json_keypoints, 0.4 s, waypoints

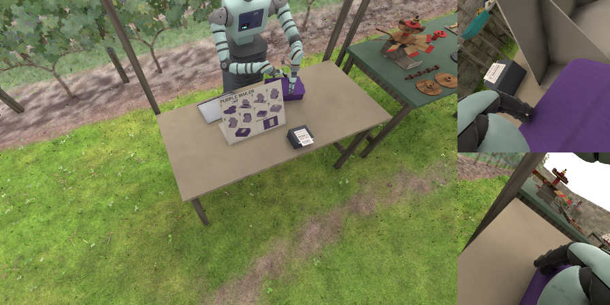R 444 94 838, -9 24 -97, 21 95 21, 81, tips 13 -11 103, 17 89 104, 3 90 105. L 630 62 920, -9 4 -99, -90 41 10, 81, tips 13 11 103, 18 -89 104, 4 -86 106. Base. Camera 1570 -716 1964, -50 17 -85, 37 93 -3
{"right": {"points": [454.9, 65.9, 954.2, 433.6, 46.2, 827.3, 455.2, 142.1, 848.7], "thumb": [12.8, -10.6, 103.2], "index": [17.5, 89.1, 104.2], "middle": [2.8, 89.7, 105.3]}, "left": {"points": [640.5, 56.7, 1039.0, 584.0, 82.7, 924.7, 675.0, 41.1, 914.5], "thumb": [12.9, 10.5, 103.3], "index": [17.8, -89.3, 104.1], "middle": [3.9, -86.1, 105.7]}, "base": [0.0, 0.0, 0.000]}

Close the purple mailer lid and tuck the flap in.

{"right": {"points": [456.1, 64.6, 953.8, 434.5, 45.0, 827.0, 456.3, 140.9, 848.3], "thumb": [12.6, -10.2, 103.7], "index": [17.4, 89.0, 104.2], "middle": [3.6, 89.7, 105.3]}, "left": {"points": [683.1, 37.5, 1038.8, 604.3, 74.2, 942.0, 690.7, 34.5, 909.0], "thumb": [13.2, 10.1, 103.2], "index": [17.7, -89.6, 104.3], "middle": [3.9, -88.3, 105.8]}, "base": [0.1, 0.0, 0.000]}
